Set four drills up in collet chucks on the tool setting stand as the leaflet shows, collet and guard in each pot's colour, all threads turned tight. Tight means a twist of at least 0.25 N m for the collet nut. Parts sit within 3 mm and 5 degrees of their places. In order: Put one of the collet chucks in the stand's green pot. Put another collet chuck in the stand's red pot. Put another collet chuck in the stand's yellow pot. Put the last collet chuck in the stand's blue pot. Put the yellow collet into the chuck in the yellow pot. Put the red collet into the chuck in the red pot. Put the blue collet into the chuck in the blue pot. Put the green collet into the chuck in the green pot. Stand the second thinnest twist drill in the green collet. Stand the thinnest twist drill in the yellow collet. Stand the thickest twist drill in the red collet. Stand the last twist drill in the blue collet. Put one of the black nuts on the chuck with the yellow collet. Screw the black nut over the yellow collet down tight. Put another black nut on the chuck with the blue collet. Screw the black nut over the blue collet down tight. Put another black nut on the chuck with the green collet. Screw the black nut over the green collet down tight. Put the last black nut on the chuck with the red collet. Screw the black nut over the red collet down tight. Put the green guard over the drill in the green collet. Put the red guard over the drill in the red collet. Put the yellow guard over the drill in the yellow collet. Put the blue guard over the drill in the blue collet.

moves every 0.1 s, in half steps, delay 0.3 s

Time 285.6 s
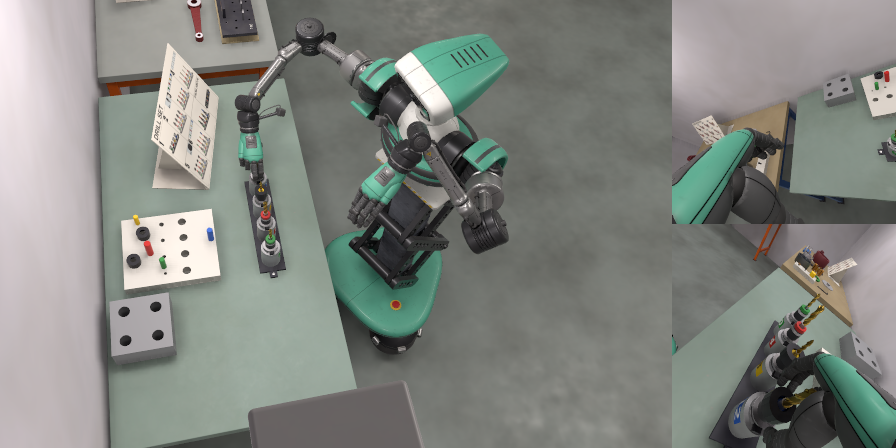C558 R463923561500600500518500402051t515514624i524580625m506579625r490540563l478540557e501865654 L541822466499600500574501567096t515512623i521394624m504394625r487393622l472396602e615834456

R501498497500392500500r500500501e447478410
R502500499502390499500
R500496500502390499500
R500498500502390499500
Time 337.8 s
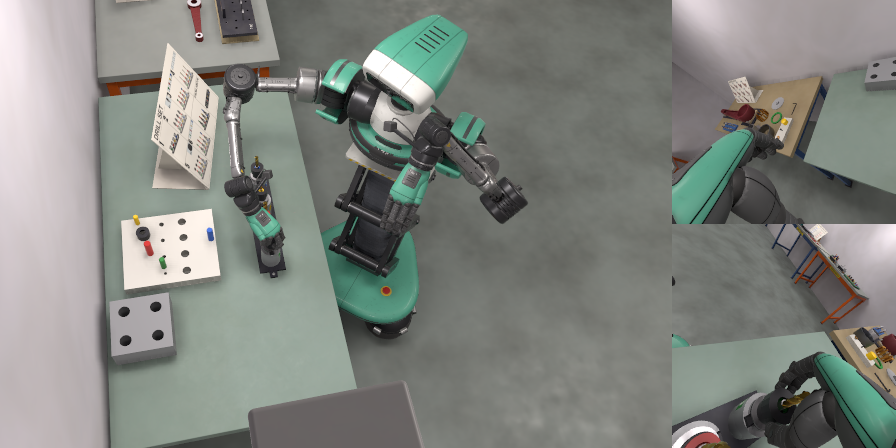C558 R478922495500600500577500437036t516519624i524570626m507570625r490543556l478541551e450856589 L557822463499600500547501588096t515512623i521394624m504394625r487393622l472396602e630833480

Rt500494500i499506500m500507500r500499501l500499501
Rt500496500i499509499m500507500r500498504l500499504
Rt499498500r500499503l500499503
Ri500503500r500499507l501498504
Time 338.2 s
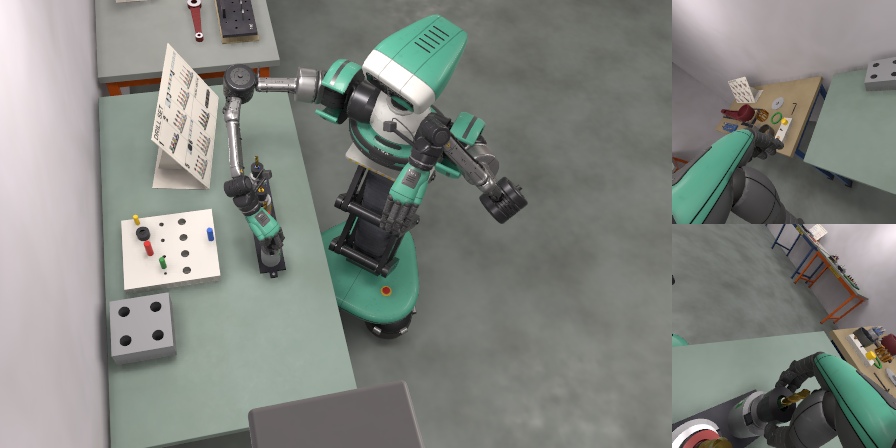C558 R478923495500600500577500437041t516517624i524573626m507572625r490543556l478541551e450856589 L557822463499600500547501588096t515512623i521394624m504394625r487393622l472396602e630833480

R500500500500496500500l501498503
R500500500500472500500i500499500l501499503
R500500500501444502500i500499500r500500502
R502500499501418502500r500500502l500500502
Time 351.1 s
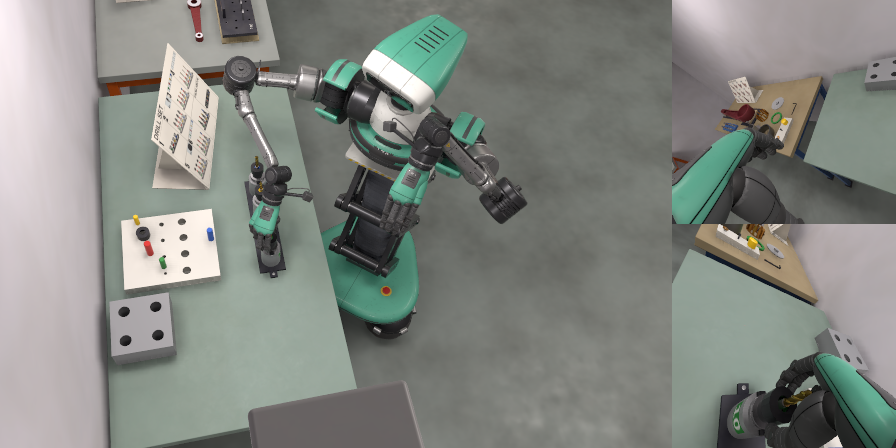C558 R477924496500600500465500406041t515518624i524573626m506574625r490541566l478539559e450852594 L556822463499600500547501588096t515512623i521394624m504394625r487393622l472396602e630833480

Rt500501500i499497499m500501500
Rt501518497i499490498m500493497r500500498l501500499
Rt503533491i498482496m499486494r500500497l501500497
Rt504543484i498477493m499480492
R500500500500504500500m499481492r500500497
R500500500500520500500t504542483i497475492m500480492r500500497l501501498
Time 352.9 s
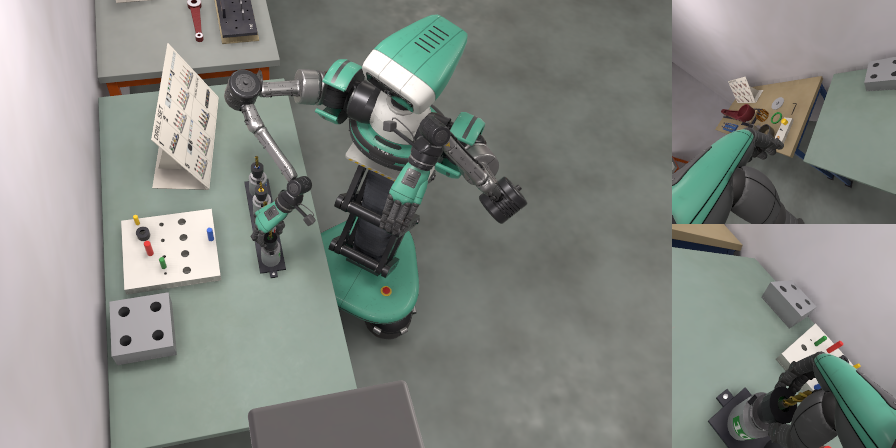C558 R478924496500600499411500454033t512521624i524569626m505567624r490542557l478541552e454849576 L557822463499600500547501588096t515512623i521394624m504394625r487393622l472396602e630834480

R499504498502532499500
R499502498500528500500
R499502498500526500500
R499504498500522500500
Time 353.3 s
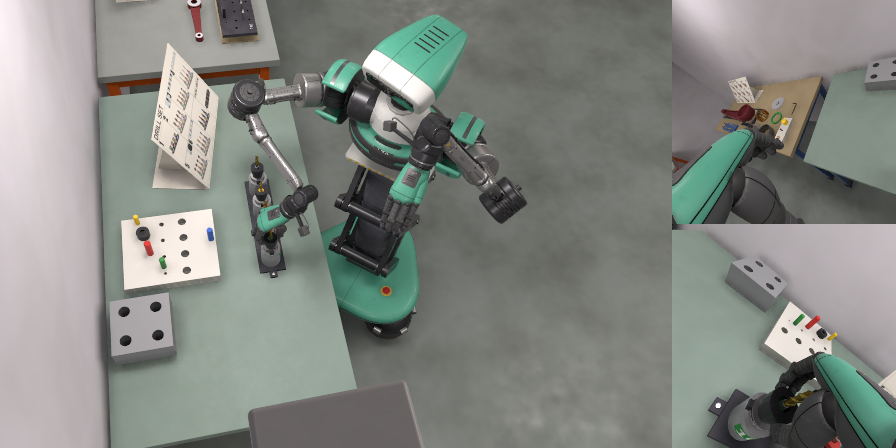C558 R478924496500600500401500484032t510521624i524569626m506567624r490543556l478542551e457850567 L557822463499600500547501588096t515512623i521394624m504394625r487393622l472396602e630833480

R499502498500520500500t517543482i497476491
R499502498502520499500
R499502498502518499500
Rt519543482i496476491m499482493
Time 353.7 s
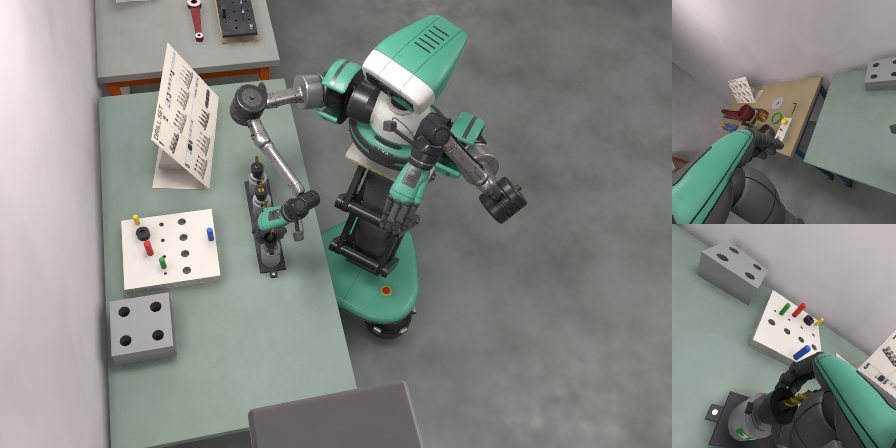C558 R478924496499600500400499502032t508521623i524568626m506567624r490543556l478542551e459851563 L557822463499600500547501588096t515512623i521394624m504394625r487393622l472396602e630833480

hold
Rt521543482i495475491
hold
Rt516533489i495480493m501488495
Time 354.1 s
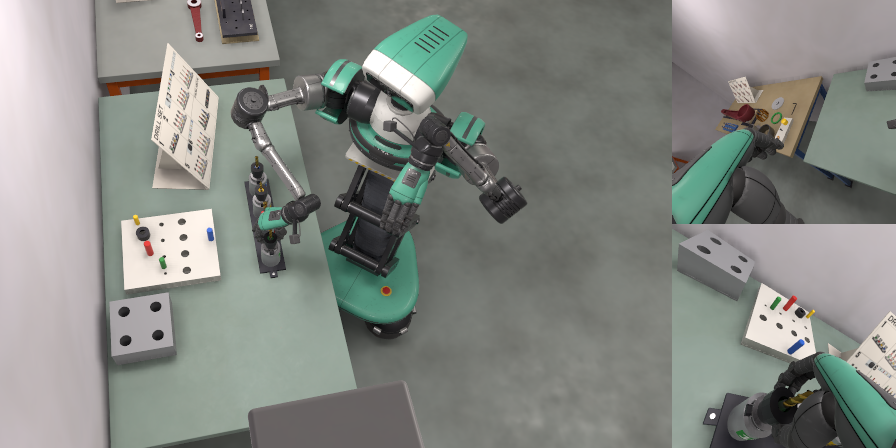C558 R478924496499600500401499512031t508522623i525568625m506567624r490543556l478542551e460851561 L557822463499600500547501588096t515512623i521394624m504394625r487393622l472396602e630833480

Rt506512498i498493498m501496499
Rt499500500i501500500m500501500
Rt500499500i500501500m500502500
Rt501499500i500502500m500502500
Rt502499500i500503500m500502500
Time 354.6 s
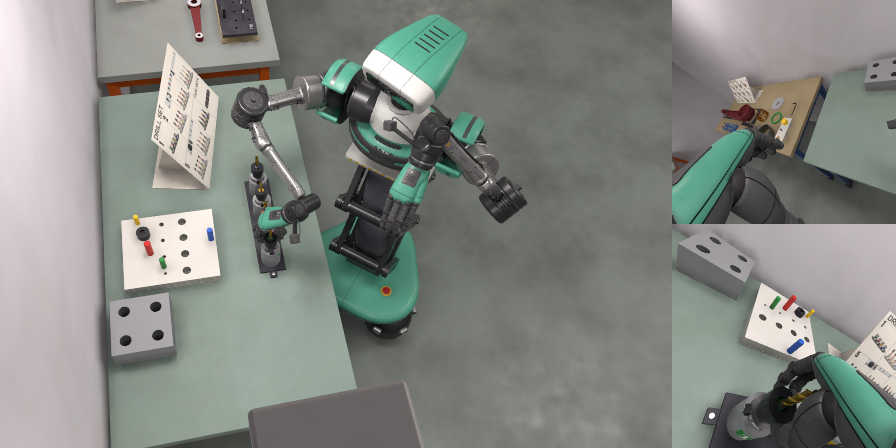C558 R478924496500600500401499512032t509521624i526569626m505566624r490543556l478542551e460851562 L557822463499600500547501588096t515512623i521394624m504394625r487393622l472396602e630833480

Rt503496500i500505500m500505500r500499501l500499501
Rt506492500i499509500m501513500r500497503
Rt507492500i498508500r500498506l500499504
Rt504497500m501506500l501498506
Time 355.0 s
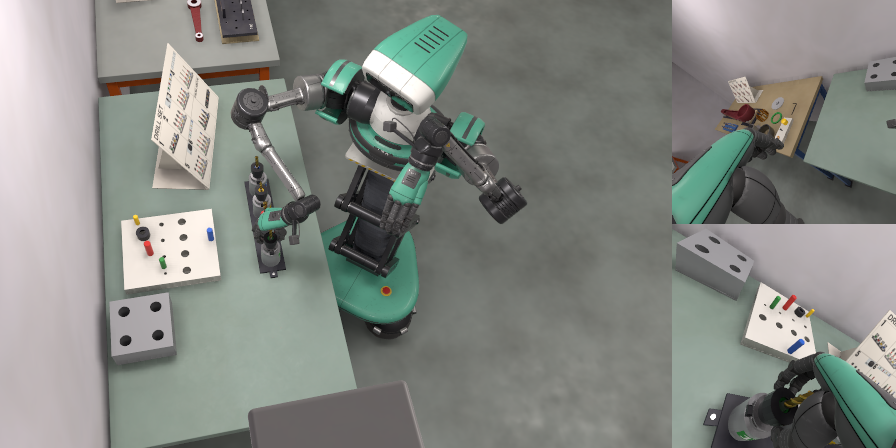C558 R478924496500600500401500513037t508518624i527571626m504569625r490543556l478542551e460851561 L557822463499600500547501588096t515512623i521394624m504394625r487393622l472396602e630833480

R500500500t502501500i498502499m501501500r500500503
Rt500502501i499501500r500500502l500500503
Rt500502501r500500502l500500502
Rr500500502
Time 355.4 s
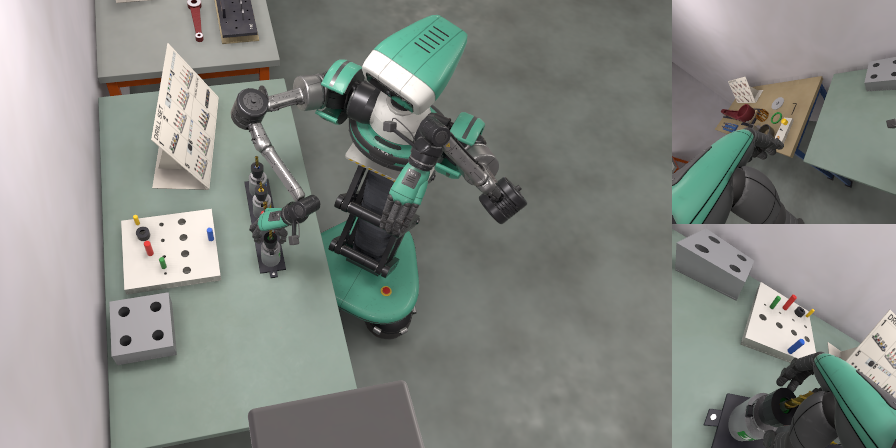C558 R478924496500600500401500513055t515511624i525580626m505581625r490540561l478540555e460851561 L557822463499600500547501588096t515512623i521394624m504394625r487393622l472396602e630833480

Rr500500502
Rr500500502l501500501
hold
R500496500
R500476500
R500454500l500499500
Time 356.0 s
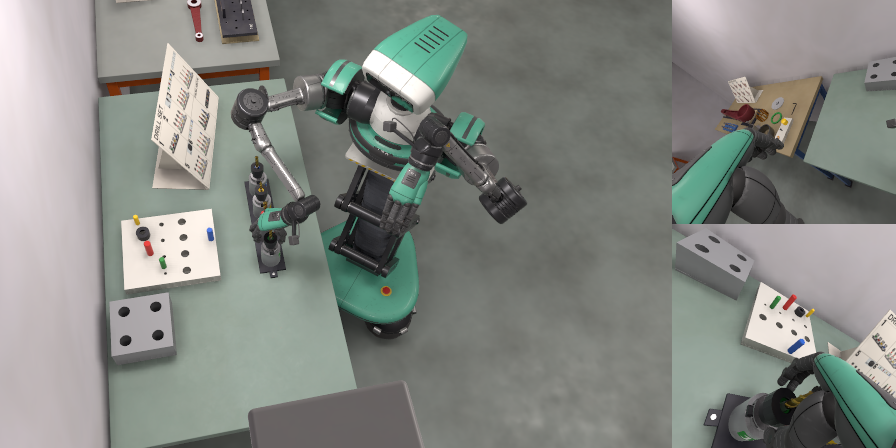C558 R478924496500600500401500513053t515513625i524581626m506581625r490540565l479540559e460851561 L557822463499600500547501588096t515512623i521394624m504394625r487393622l472396602e630833480

R501436502
R501426502e505456513
R498426501e509444516
R491432500500498500500
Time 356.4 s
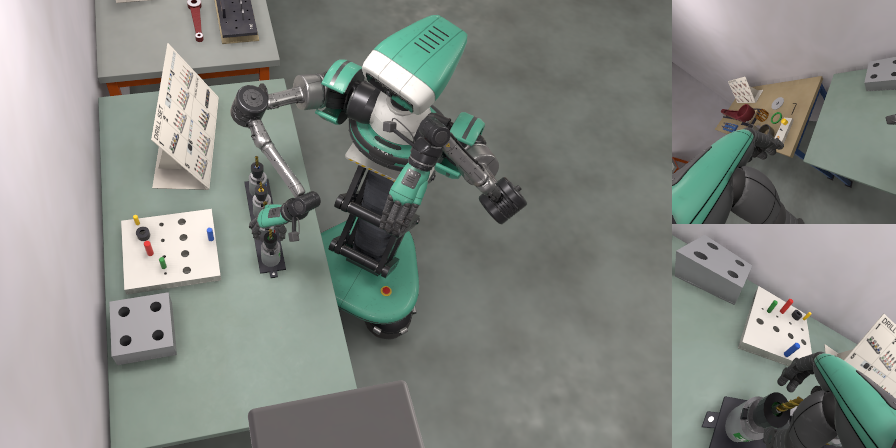C558 R478918496500600500401500513053t515513625i524581626m506581625r490540566l479539559e460849562 L556822463499600500547501588096t515512623i521394624m504394625r487393622l472396602e630833480

R464452504500494500500
R431474509500490500500
R408496513500486500500
R398512514500484500500
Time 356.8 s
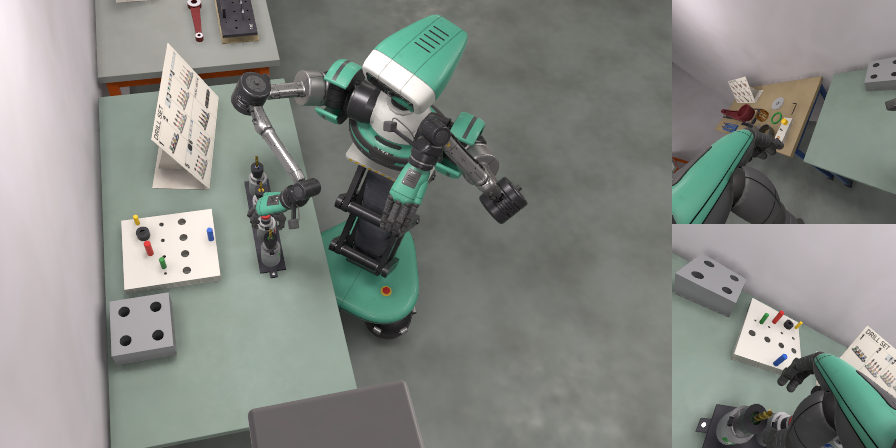C558 R476902496500600500401500511053t515513625i524581626m506581625r490540566l479539559e461840566 L557822463499600500547501588096t515512623i521394624m504394625r487393622l472396602e630833480

R395522513500486500500
R395526513500486500500
R398530514498484501500
R398532514498484501500
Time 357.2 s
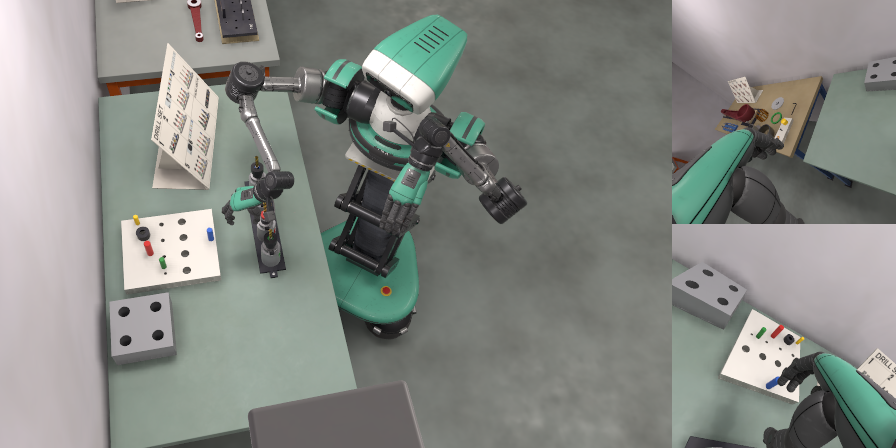C558 R456902498500600500400500501053t515513625i524581626m506581625r490540566l479539559e455842577 L556822463499600500547501588096t515512623i521394624m504394625r487393622l472396602e630833480

R396534515499486503500
R396536515499486503500
R398536514500486500500
R398534514500486500500
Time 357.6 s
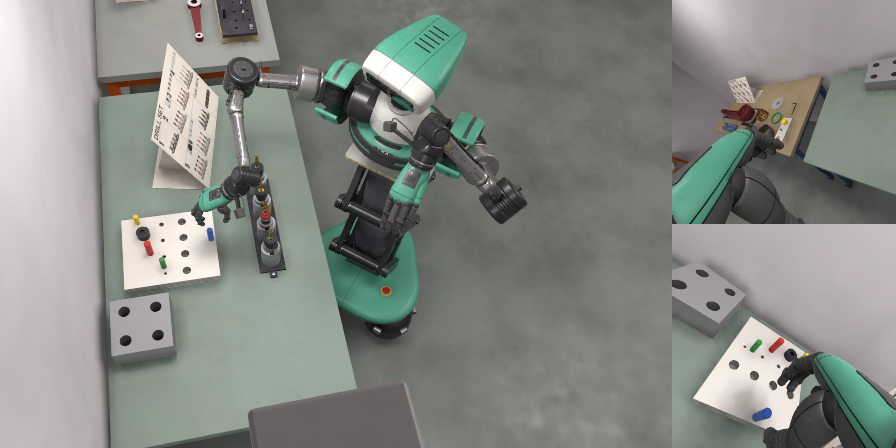C558 R433909501501600500401501490053t515513625i524581626m506581625r490540566l479539559e451848588 L557822463499600500547501588096t515512623i521394624m504394625r487393622l472396602e630833480

R398532514498484501500
R398534514498484501500
R398534514498486501500
R399532513499486503500
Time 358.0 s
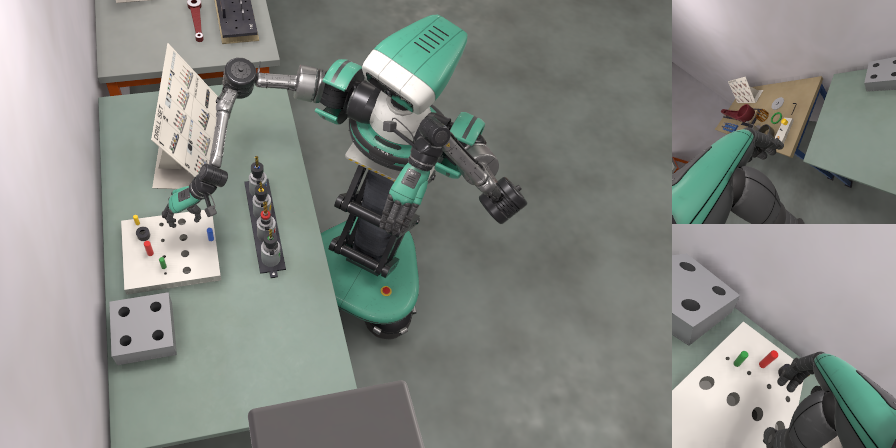C558 R411916504501600501402501479053t515513625i524581626m506581625r490540566l479539559e450853592 L556822463499600500547501588096t515512623i521394624m504394625r487393622l472396602e630833480

R406530512499486503500e501512469
R415528509498488501500
R435520507497490502500
R455514505
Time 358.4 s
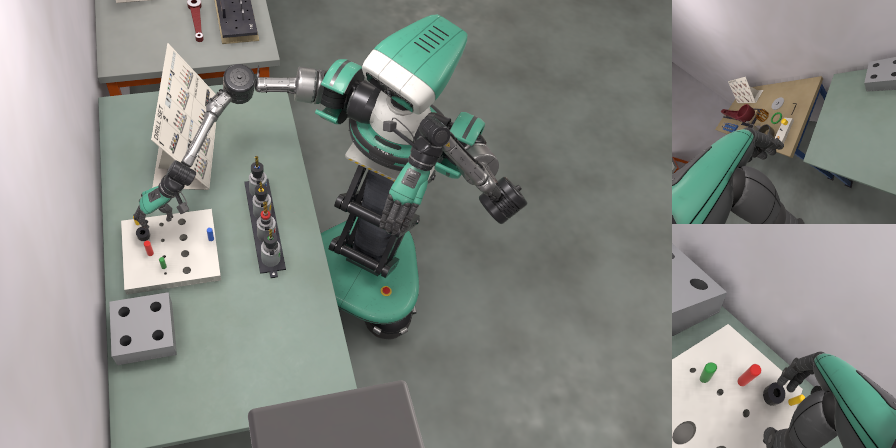C558 R389923507501600501405501468053t515513625i524581626m506581625r490540566l479539559e449857591 L556822463499600500547501588096t515512623i521394624m504394625r487393622l472396602e630833480

R478506501499498503500
R493502499
hold
hold
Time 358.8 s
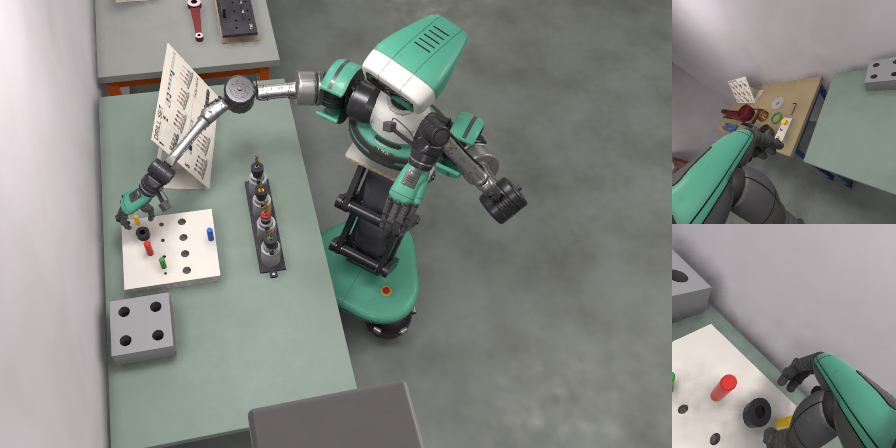C558 R376927508500600500407500462053t515513625i524581626m506581625r490540566l479539559e450861584 L556822463499600500547501588096t515512623i521394624m504394625r487393622l472396602e630833480

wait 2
R502512499
R504528500
R504546500
R502554499
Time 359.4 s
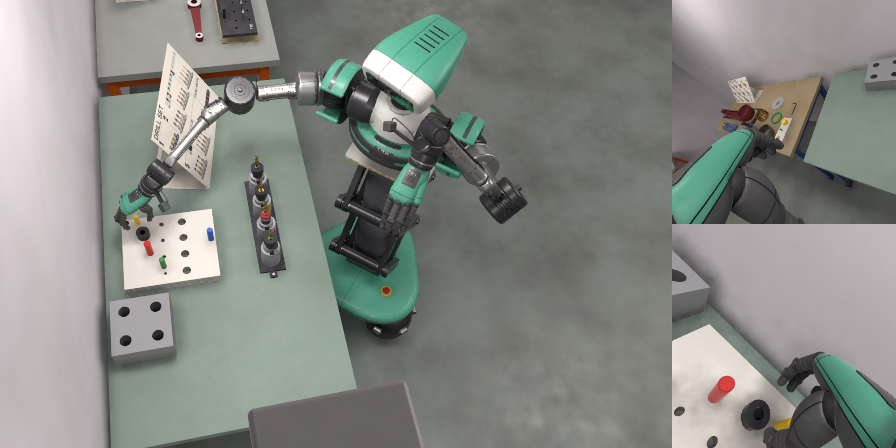C558 R375928508500600500408500462053t515513625i524581626m506581625r490540566l479539559e450861583 L556822463499600500547501588096t515512623i521394624m504394625r487393622l472396602e630833480

R500548500
R500538500
R502528499
R500520500
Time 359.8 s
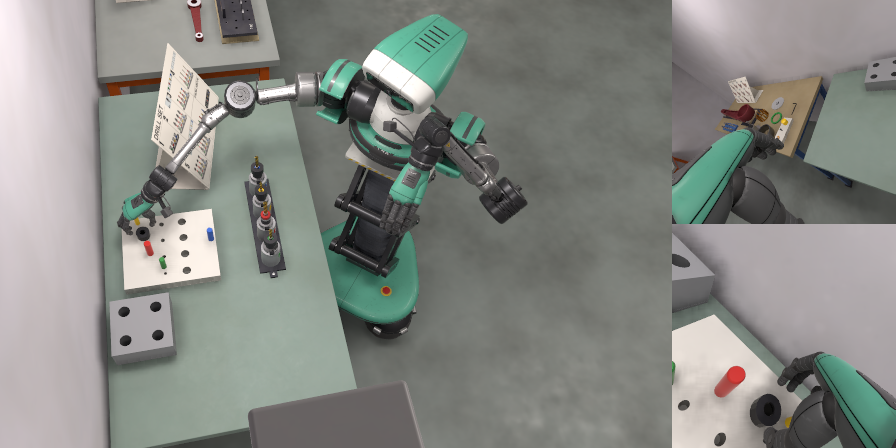C558 R376937508500600500408500462053t515513625i524581626m506581625r490540566l479539559e451865581 L557822463499600500547501588096t515512623i521394624m504394625r487393622l472396602e630833480

R500510500
R500504500
hold
Rt500502500i500497500m500498501
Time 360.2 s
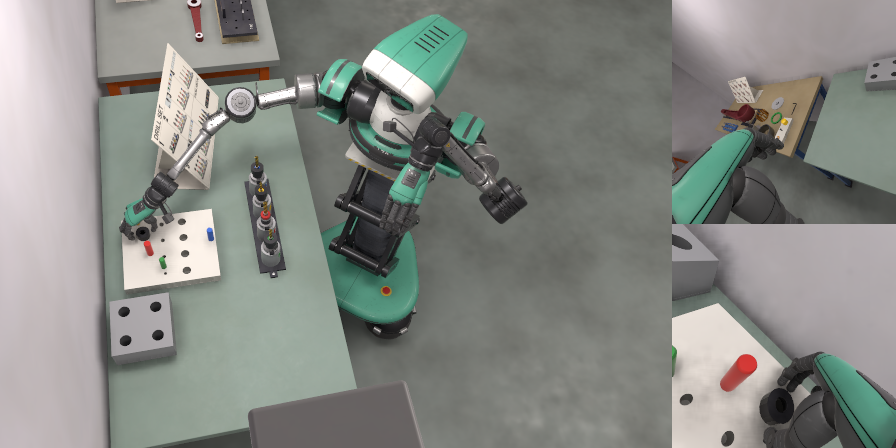C558 R376944508500600500407500462053t515513625i524581626m506581625r490540566l479539559e451868579 L556822463499600500547501588096t515512623i521394624m504394625r487393622l472396602e630833480

Rt500505500i500495500m500495501
Ri500495500m500495500
Rt500505500i500494500m500494500
Rt500504500i500494500m500494500
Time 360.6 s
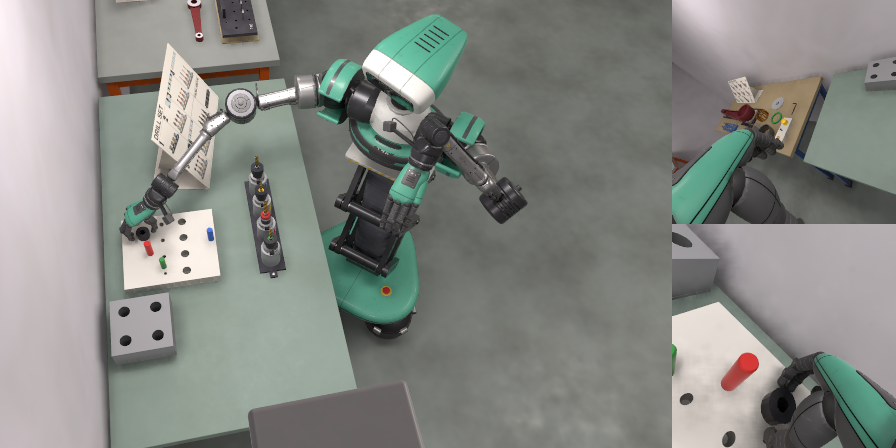C558 R376944508500600500407500462052t515514625i524580626m506580625r490540566l479539559e451869579 L556822463499600500547501588096t515512623i521394624m504394625r487393622l472396602e630833480

Rt500505500i500494500m500495500
Rt500500499i500494500m500494500
Rt500504499i499497499m500498499
Rt501511498i499495499m500496498r500500498l500501499
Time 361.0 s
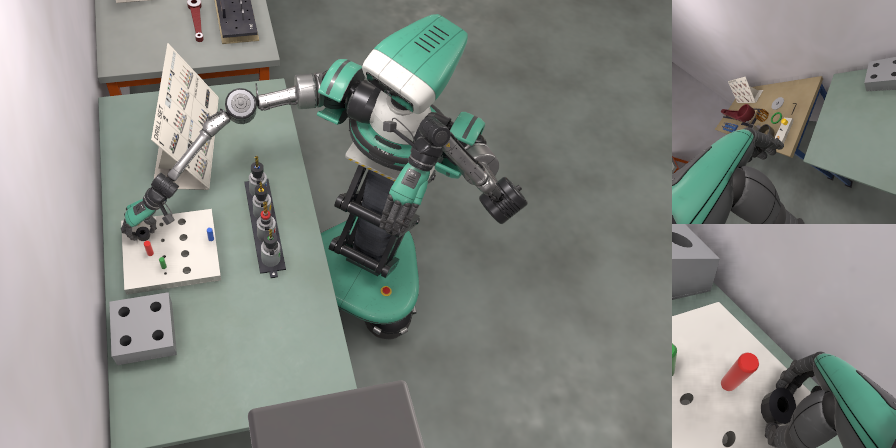C558 R376944508500600500407500462040t515519625i524573626m506573626r490540566l479539559e451869579 L556822463499600500547501588096t515512623i521394624m504394625r487393622l472396602e630833480

Rt502519496i499494498m500495497r500500497l501500497
Rt502520496i499492498m500493498
Ri499491498m500492498r500500497l501500497
Rr500500497
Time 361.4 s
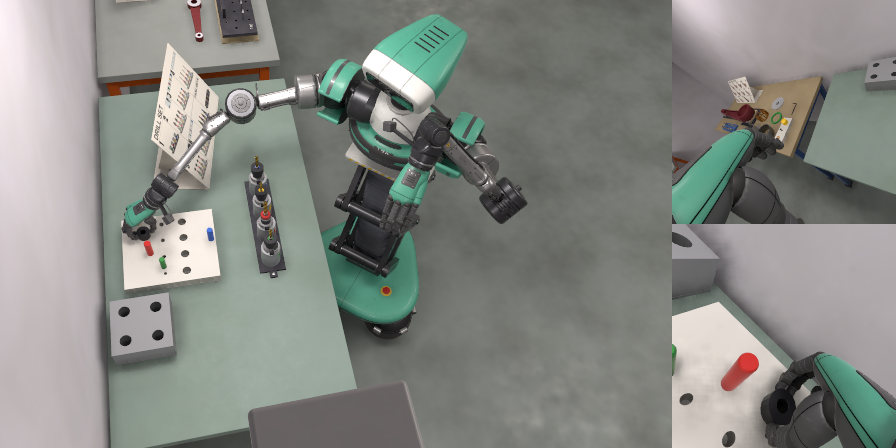C558 R376944508500600500407500462037t515519624i524570626m506571625r490540565l479539559e451869579 L556822463499600500547501588096t515512623i521394624m504394625r487393622l472396602e630833480

Ri499490498l500500498
Rr500500497l500500498
hold
Rr500501497l500501498
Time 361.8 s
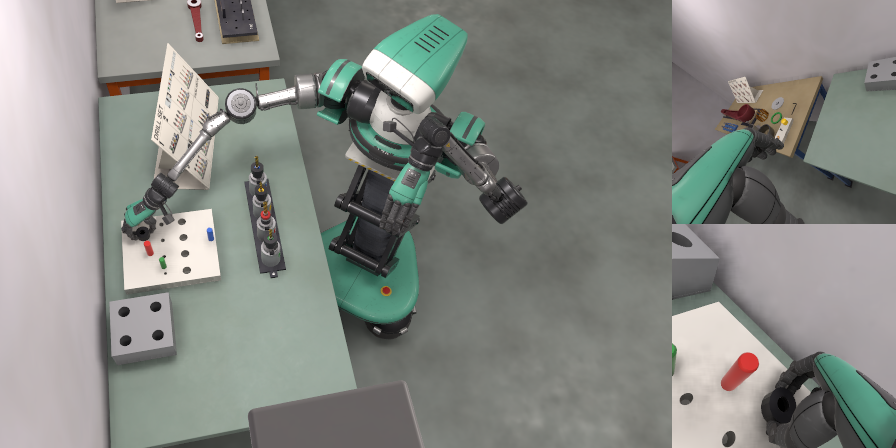C558 R376944508500600500407500462035t515521624i524571625m506571625r490540561l479539556e451869579 L556822463499600500547501588096t515512623i521394624m504394625r487393622l472396602e630833480

hold
R503496501
Rr499501499l500501499
R500498500
hold
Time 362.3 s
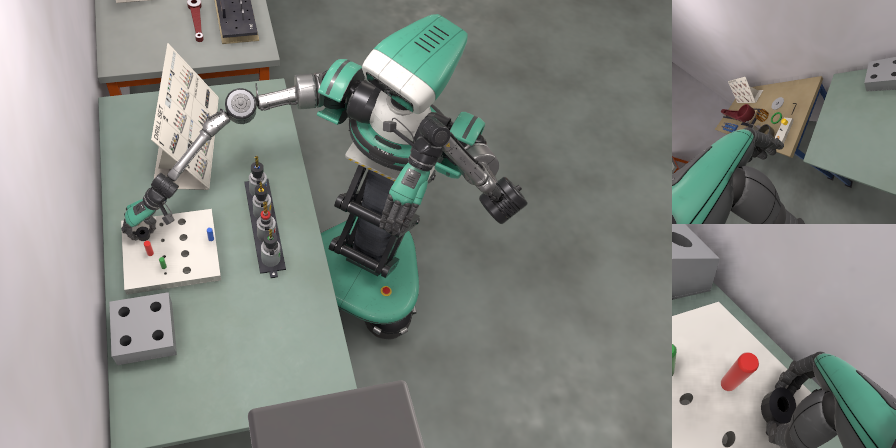C558 R376944508500600500407500462035t515521624i524571625m506571625r491541558l479540553e451869579 L556822463499600500547501588096t515512623i521394624m504394625r487393622l472396602e630833480

Rr500501499l500501499
R504488500500498500500
R512472500500494500500
R530456504500488500500
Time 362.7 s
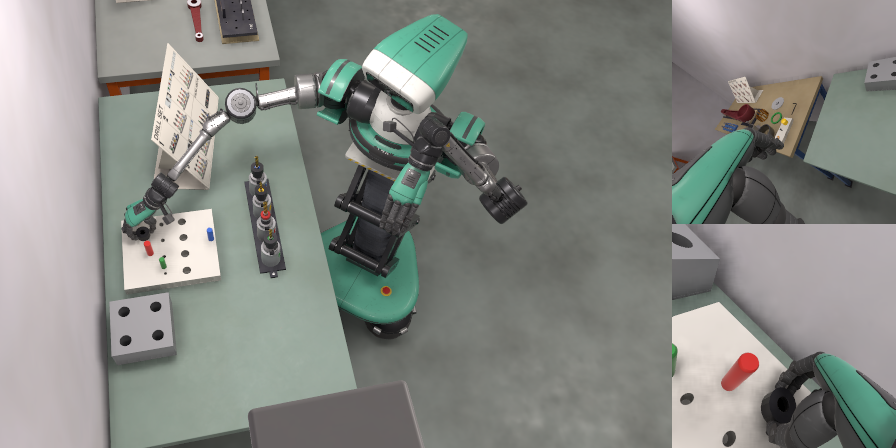C558 R376944508500600500407500462035t515521624i524571626m506571625r490541557l478541552e451868579 L556822463499600500547501588096t515512623i521394624m504394625r487393622l472396602e630833480

R557446507500482500500
R578442509499476498500
R590442509499474498500
R595444511502472499500
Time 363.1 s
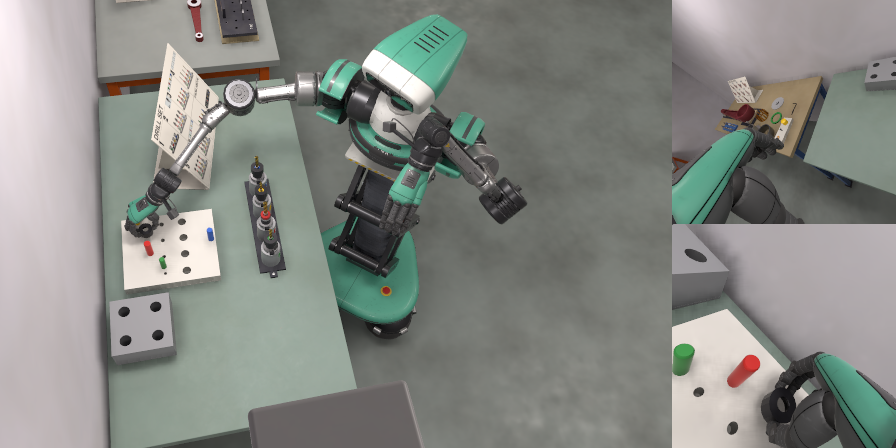C558 R381937508499600500410500456035t515521624i524571626m506571625r490542556l478542551e450865584 L556822463499600500547500588096t515512623i521394624m504394625r487393622l472396602e630833480

R597448510502472499500
R596450508501472497500
R596450508501472497500
R597450510501474497500
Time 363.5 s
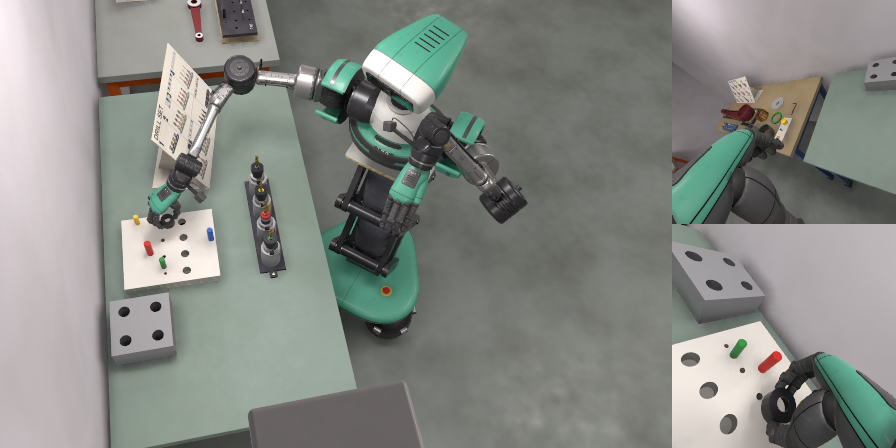C558 R400925510499600500420499439035t515521624i524571626m506571625r490542556l478542551e449860602 L556822463499600500547501588096t515512623i521394624m504394625r487393622l472396602e630833480

R600450510501474497500
R599450509501472497500
R597450510501472497500
R597450510502472499500
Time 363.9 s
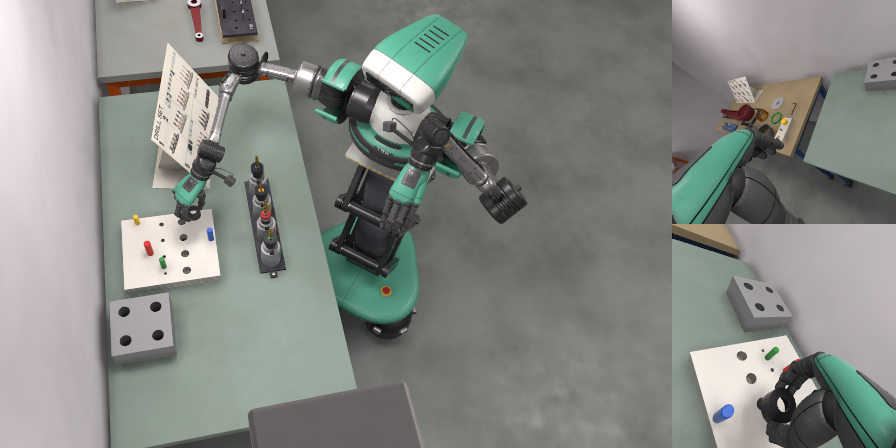C558 R421915512499600499434499425035t515521624i524571626m506571625r490542556l478542551e451861615 L556822463499600500547500588096t515512623i521394624m504394625r487393622l472396602e630833480

R599452509502472499500
R599454509501472497500
R600458510501472497500
R599464509502474499500
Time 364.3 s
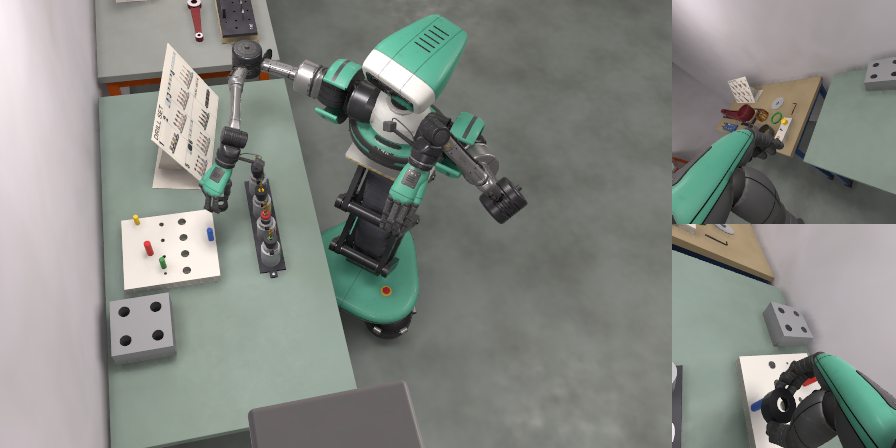C558 R443904515499600499451499413035t515521624i524571626m506571625r490542556l478542551e453862621 L556822463499600500547501588096t515512623i521394624m504394625r487393622l472396602e630833480

R593474507502476499500
R575490506501480497500
R549510505501484497500
R524516502500490500500
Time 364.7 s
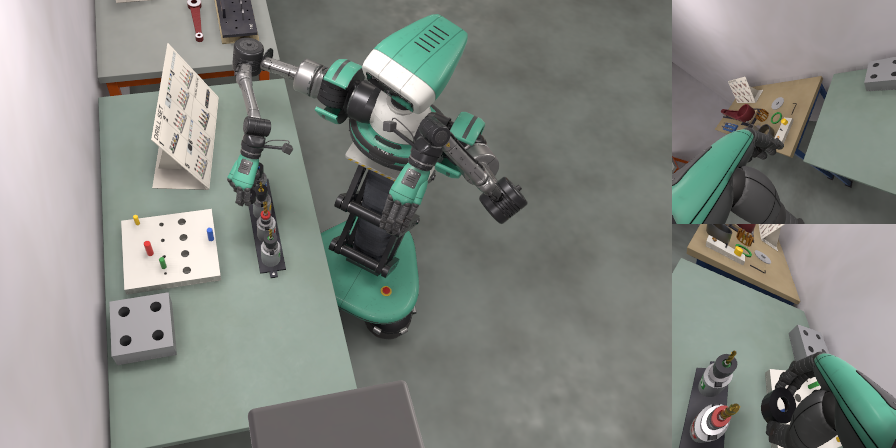C558 R464896517499600499469499405035t515521624i524571626m506571625r490542556l478542551e454861623 L556822463499600500547501588096t515512623i521394624m504394625r487393622l472396602e630833480

R510508501500496500500
hold
hold
R500500500
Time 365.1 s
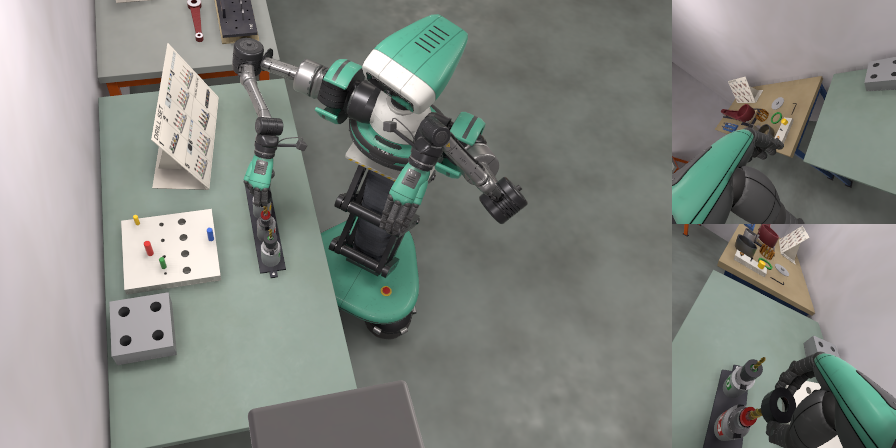C558 R473897518499600500478500402035t515521624i524571626m506571625r490542556l478542551e453861623 L556822463499600500547501588096t515512623i521394624m504394625r487393622l472396602e630833480

R500504500
R499514498
R499520498
R499520498
R502522499
